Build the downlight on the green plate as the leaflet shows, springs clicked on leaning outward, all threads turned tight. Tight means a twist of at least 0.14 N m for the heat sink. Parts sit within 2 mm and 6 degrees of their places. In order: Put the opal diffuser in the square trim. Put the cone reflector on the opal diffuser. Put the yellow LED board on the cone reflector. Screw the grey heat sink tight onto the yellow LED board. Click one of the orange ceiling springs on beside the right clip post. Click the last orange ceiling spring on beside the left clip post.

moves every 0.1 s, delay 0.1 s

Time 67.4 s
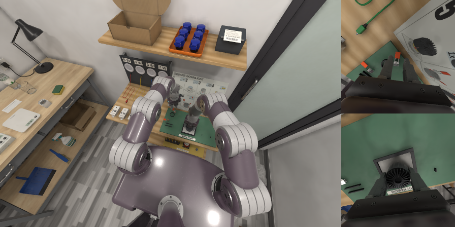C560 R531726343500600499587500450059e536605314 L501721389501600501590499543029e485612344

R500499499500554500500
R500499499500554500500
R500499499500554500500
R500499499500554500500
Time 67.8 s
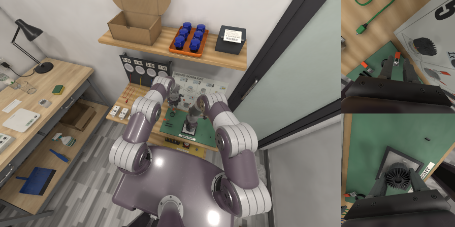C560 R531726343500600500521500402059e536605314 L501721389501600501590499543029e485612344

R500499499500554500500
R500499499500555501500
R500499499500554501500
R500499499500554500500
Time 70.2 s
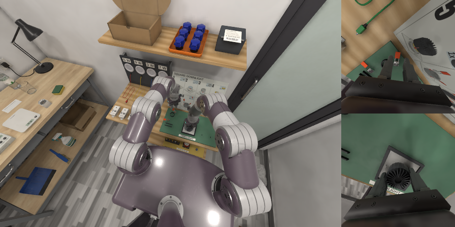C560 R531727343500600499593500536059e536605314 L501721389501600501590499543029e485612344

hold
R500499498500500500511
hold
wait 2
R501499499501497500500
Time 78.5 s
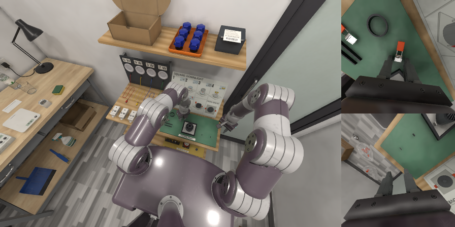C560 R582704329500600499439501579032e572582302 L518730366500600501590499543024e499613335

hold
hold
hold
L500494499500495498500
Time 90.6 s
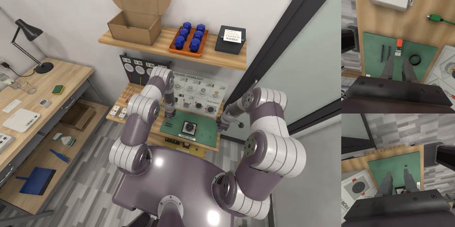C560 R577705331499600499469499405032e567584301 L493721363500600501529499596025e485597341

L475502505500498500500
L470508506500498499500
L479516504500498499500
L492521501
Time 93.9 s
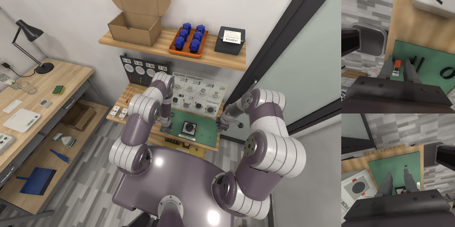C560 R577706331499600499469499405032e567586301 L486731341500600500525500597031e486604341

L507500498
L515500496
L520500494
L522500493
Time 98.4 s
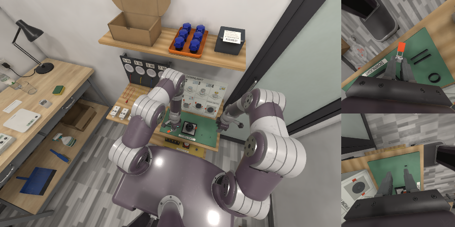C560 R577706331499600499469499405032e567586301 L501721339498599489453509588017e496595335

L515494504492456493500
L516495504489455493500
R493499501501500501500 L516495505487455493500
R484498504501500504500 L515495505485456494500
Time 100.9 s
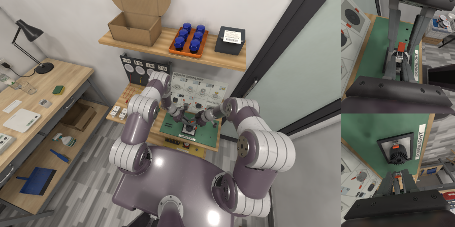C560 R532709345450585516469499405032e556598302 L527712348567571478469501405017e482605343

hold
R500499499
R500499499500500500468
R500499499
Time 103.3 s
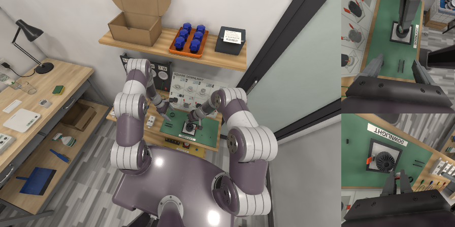C560 R525710347466594508407468482015e546593310 L493702359551585484469501405080e462588344

R495499500486540496500 L464495510
R495500500487540496500 L476496507
R495500499488541495500 L488498503
R496500499490541495500
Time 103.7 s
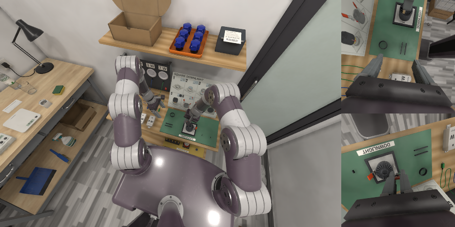C560 R523710347477597504413477544015e540591313 L478700365544589487469501405080e454585343

R496500499491541495500
R496500499492541495500
R495502500494542494500
R495504500495542494500
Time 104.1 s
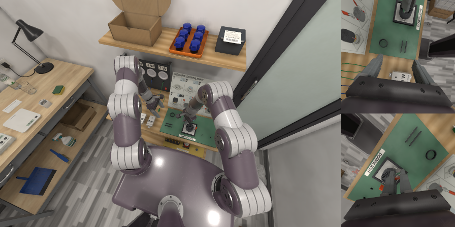C560 R521711347487599501454493589015e534591315 L477700365543589487469501405080e453585343

R496506500497542494500
R498508500498540494500
R500513499499529496500
R502517498499517498500
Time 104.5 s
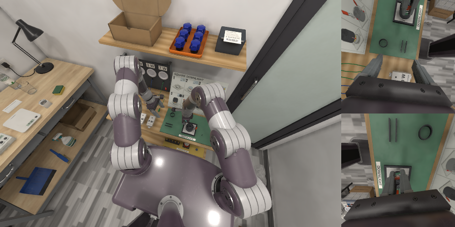C560 R519714348498600500515500599015e529594315 L477700365543589487469501405080e454585343

R503518498500509499500
R502516498
R501509498
hold
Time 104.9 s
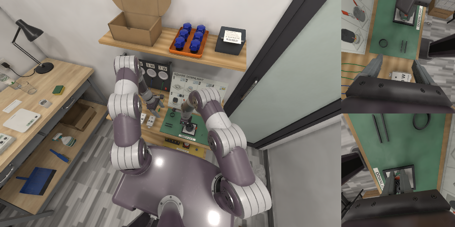C560 R520722347500600500531501595015e528602316 L477700365543589487469501405080e454585343

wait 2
R501499499
hold
R501499500 L502498498
hold
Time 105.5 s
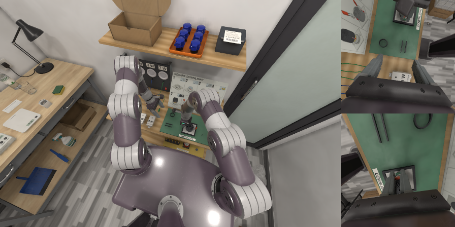C560 R520722347500600500531500595015e528602316 L477700365543589487469501405080e454585343

hold
R501499498
hold
R499498499501500504500
R498497499502499511500
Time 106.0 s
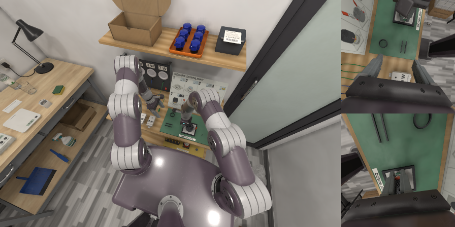C560 R520722348499600500531500595015e528602316 L477699364543589487469501405080e454585343

R498497499503499514500
R499497500504500514500 L501499499
R499497500503500510500
hold
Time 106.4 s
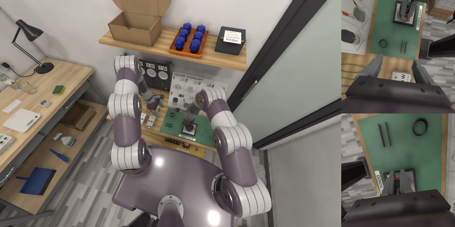C560 R519721348481598505530502595015e534601317 L477699365543589486469501405080e454585343

R500499499
hold
hold
R501500499
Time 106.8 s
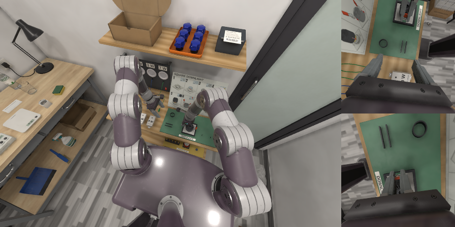C560 R519721348479598505530502595015e536601316 L477699365543589486469501405080e454585343

R501502498
R501504498
R501505499
R501505499
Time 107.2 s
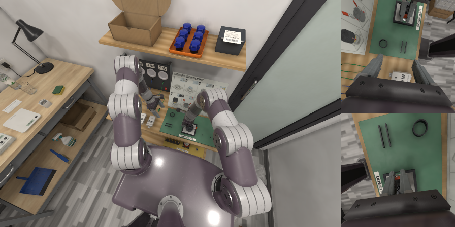C560 R519723348479598505530502595015e536602317 L477699365543589487469501405080e454585343

R501505499
R500503498
R500501498
hold
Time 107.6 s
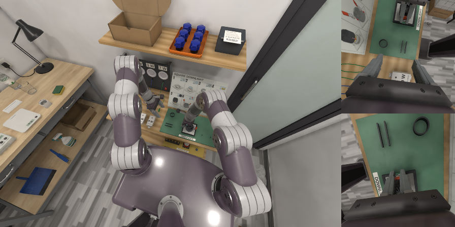C560 R519725348479598505530502595015e536604317 L477699365543589487469501405080e454585343

hold
R501501498
R501503498
R501505498
R501508498
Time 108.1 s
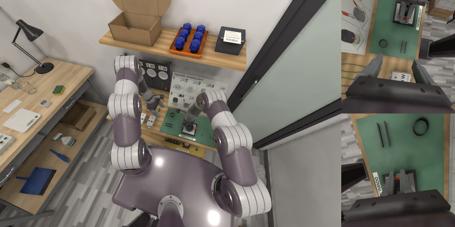C560 R519725348479598505530501595015e536604317 L477699365543589487469501405080e454585343

R501510499
R501512499
R501500500500500500500
hold
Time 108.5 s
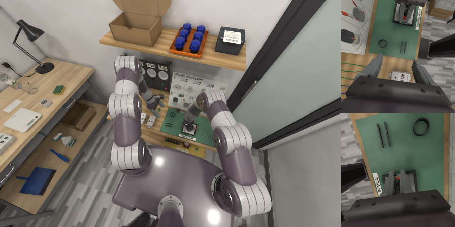C560 R519725349479598506530501595015e536605318 L477700365543589487469501405080e454585344

hold
hold
hold
hold
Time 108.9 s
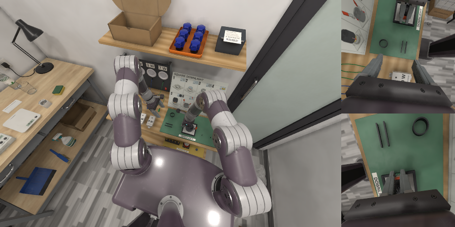C560 R519725348479598505530501595015e536604317 L477699365543589487469501405080e454585343

R500499498
R500501498
R500503498
R501506498
R501508498
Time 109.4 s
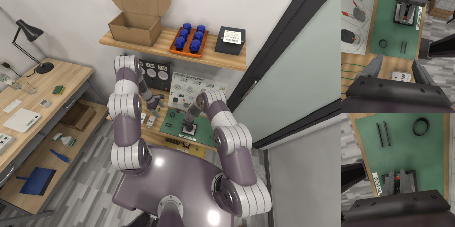C560 R519725349479598506530501595015e536604317 L477699365543589487469501405080e454585343

R501511498499500500500
R501513498
R501515498
R502516497
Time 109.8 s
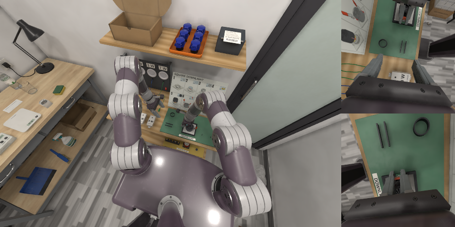C560 R519726350479598506530501595016e536606318 L478700365543589487469501405080e454585344

R502500500500500500500 L502500500
hold
hold
hold
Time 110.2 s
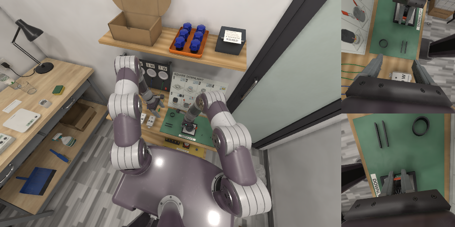C560 R518727349478598505530502595019e536606317 L477700365543589486469500405080e454585342

hold
hold
hold
R501501500
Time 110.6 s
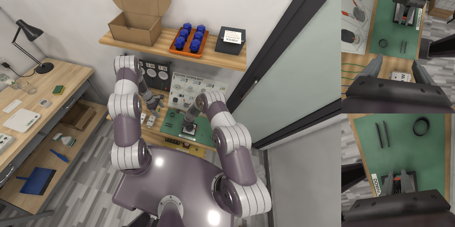C560 R518726349479598505530501595019e536606317 L477700365543589487469501405080e454585343

R501503499
R501504498
R501506498
R501509498
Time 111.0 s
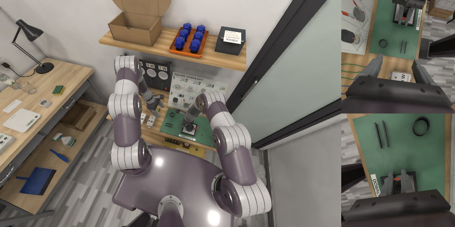C560 R518727349479597506530501595019e536607317 L477700365543589487469501405080e454585343

R502511498
R503512497
R503512497
R504513497
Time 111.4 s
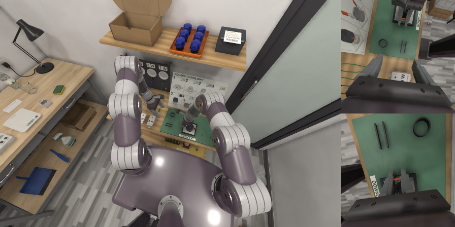C560 R518728350478597506530501595019e536608318 L478700365543589487469501405080e455586344

hold
hold
R502508497
hold
R502506497
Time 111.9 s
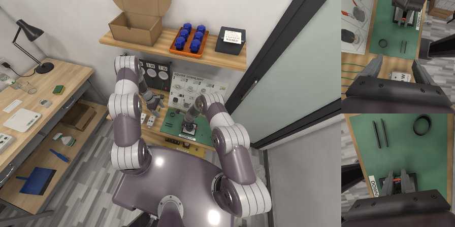C560 R518730350478597506530501595019e536609318 L478700365543589487469501405080e454585344

R501502498500500500500 L501499500
R500500499
R500499499
hold
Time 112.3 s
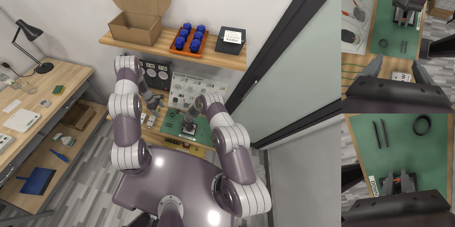C560 R518729349479597506530501595019e535609317 L477700365543589486469501405080e454585343

hold
hold
hold
hold
R500500498
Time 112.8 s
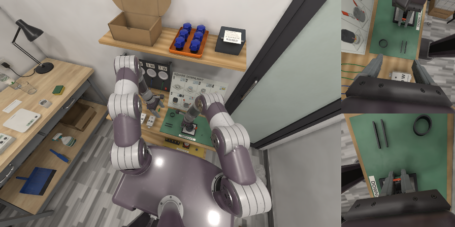C560 R518729349479597506530501595019e535609317 L477700365543589487469501405080e454585343

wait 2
R501499498
hold
R500496499
R500493498
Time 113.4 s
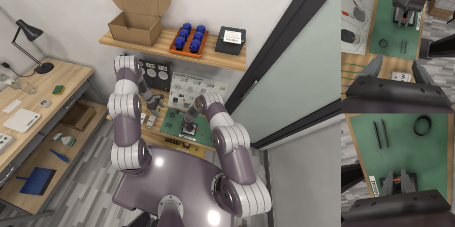C560 R518729349479597506530501595019e535609317 L477700365543589486469501405080e454585343

R502494497499500498500
R504496495498500496500
R505498495498500495500
R505500495498500496500
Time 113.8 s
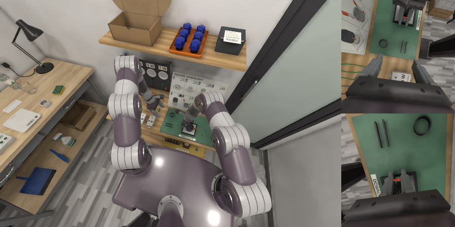C560 R518727348481598505530501595019e534606317 L477700365543589487469501405080e454585343

R504500496499500497500
hold
hold
hold
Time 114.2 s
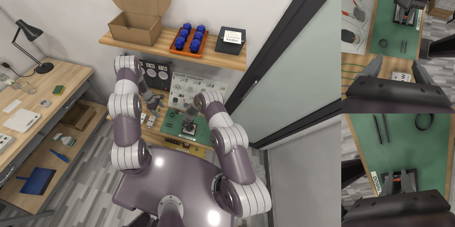C560 R520727347486599503530502595019e533606317 L477700365543589486469501405080e454585343

R501501499
R502502499499501500500
R502502499
R501503499
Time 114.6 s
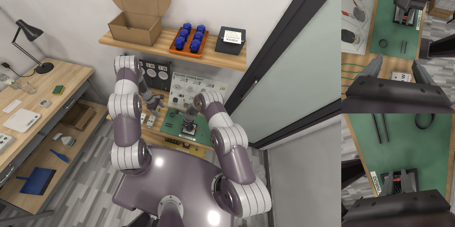C560 R520728347486599502531503595019e534607318 L477700365543589487469501405080e454585343

R500504499
R500503499
R501501499
hold
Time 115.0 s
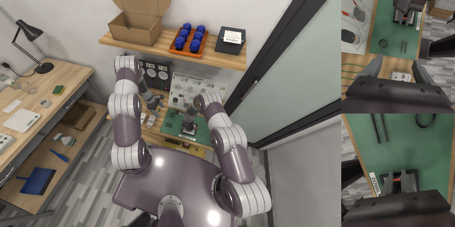C560 R520730347486599502531503595019e534608318 L477700365543589487469501405080e454585343

hold
R500499498500500500511
hold
R501499499
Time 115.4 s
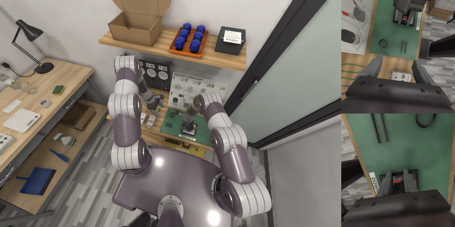C560 R520730347486599502531503595030e534609318 L477700365543589487469501405080e454585343

hold
hold
R500495499499500496500
R500491498498500492500
R501490498498500491500
